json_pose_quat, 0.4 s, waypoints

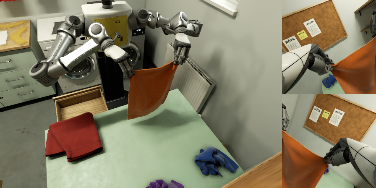R 612 -51 1262, 40 26 -88, 87 18 45, 0, tips 18 49 134, 26 57 137, 6 53 136, -11 51 132. L 614 210 1262, 40 -27 -88, -87 18 -45, 0, tips 17 -43 134, 27 -55 136, 7 -53 136, -11 -51 132. Base. Camera 1134 -241 1748, -59 29 -75, 39 92 5
{"right": {"position": [0.612, -0.051, 1.262], "rotation": [0.080, 0.594, 0.765, 0.235], "gripper": 0.000, "thumb": [0.018, 0.049, 0.134], "index": [0.026, 0.057, 0.137], "middle": [0.006, 0.053, 0.136], "ring": [-0.011, 0.051, 0.132]}, "left": {"position": [0.614, 0.210, 1.262], "rotation": [0.079, -0.594, 0.765, -0.236], "gripper": 0.000, "thumb": [0.017, -0.043, 0.134], "index": [0.027, -0.055, 0.136], "middle": [0.007, -0.053, 0.136], "ring": [-0.011, -0.051, 0.132]}, "base": [0.000, 0.000, 0.000]}

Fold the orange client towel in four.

{"right": {"position": [0.612, -0.052, 1.262], "rotation": [0.081, 0.593, 0.766, 0.235], "thumb": [0.024, 0.091, 0.109], "index": [0.019, 0.030, 0.123], "middle": [0.005, 0.038, 0.128], "ring": [-0.011, 0.052, 0.132]}, "left": {"rotation": [0.078, -0.594, 0.765, -0.236], "thumb": [0.023, -0.086, 0.109], "index": [0.018, -0.029, 0.122], "middle": [0.005, -0.040, 0.128]}}
